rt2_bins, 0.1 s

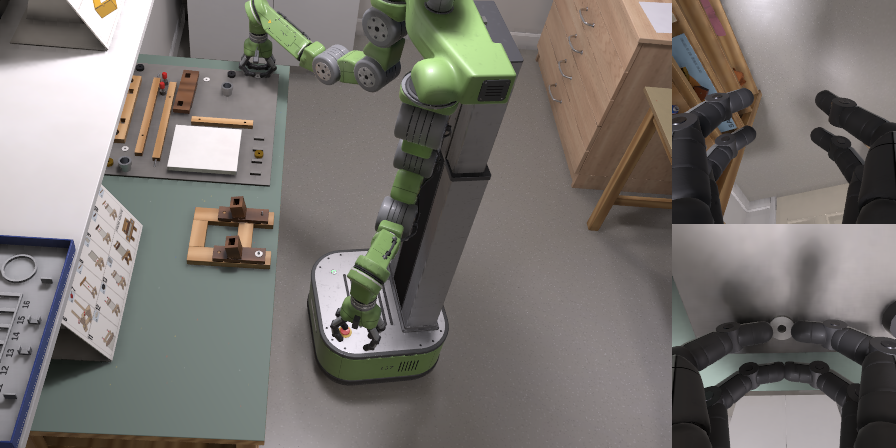R 393 -564 7, -1 -5 -100, 99 -15 0, 13, tips 19 -15 130, 18 13 131, -18 6 130, -18 -6 130. L 241 501 39, -1 0 -100, -88 47 1, 50, tips 18 33 146, 18 -33 147, -18 -33 147, -18 33 147. Base. Camera 586 1429 1579, -17 -63 -76, -98 15 10

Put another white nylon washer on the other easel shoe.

0 128 128 132 128 128 128 255 128 128 128 128 128 128 128 128 128 128 128 128 128 128 128 128 128 128 153 128 128 128 128 128 128 128 128 128 128 128 128 128 128 128
